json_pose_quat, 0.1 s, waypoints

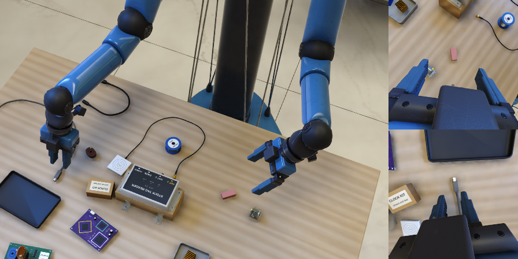R 602 -432 63, 22 -4 -98, -18 -98 0, 30. L 558 116 125, 15 -56 -82, -97 -25 -1, 94. Base. Camera 1398 35 1495, -57 -7 -82, -19 98 5
{"right": {"position": [0.602, -0.432, 0.063], "rotation": [0.011, 0.990, -0.090, 0.111], "gripper": 0.030}, "left": {"position": [0.558, 0.116, 0.125], "rotation": [0.182, 0.754, -0.583, 0.240], "gripper": 0.094}, "base": [0.000, 0.000, 0.000]}

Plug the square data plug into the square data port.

{"right": {"position": [0.608, -0.440, 0.021], "rotation": [0.007, 0.992, -0.088, 0.088]}, "left": {"position": [0.557, 0.116, 0.126]}, "base": [-0.001, 0.000, 0.000]}
